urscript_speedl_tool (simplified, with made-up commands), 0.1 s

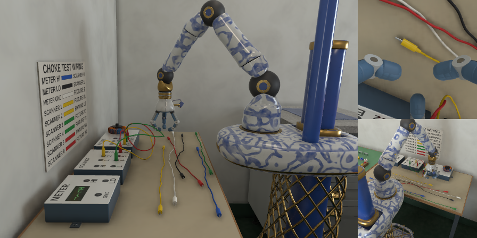R -57 317 1208, 1 100 -1, 8 -1 -100, 39, tips 0 -27 133, 24 14 133, -23 14 133. Base. Camera 1210, 1 21 98, 100 -3 0

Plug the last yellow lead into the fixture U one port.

speedl(in_tool([0.001, -0.001, 0.134, -0.01, 0.01, 0.05]), a=5)
rq_move(185)
set_thumb([0.000, 0.000, 0.000])
set_index([0.000, 0.000, 0.000])
set_middle([0.000, 0.000, 0.000])
set_base([0.000, 0.000, 0.00])
